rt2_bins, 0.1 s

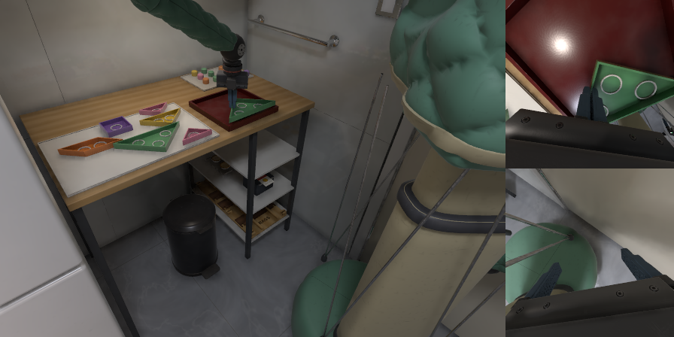R 23 -272 448, 40 -1 -92, -4 -100 -1, 110. L 447 537 900, -1 0 -100, -7 -100 0, 2. Base. Camera -589 511 1405, 79 -5 -62, -3 -100 4

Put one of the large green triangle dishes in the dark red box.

0 128 128 128 128 128 128 0 128 128 124 128 128 128 254 128 128 128
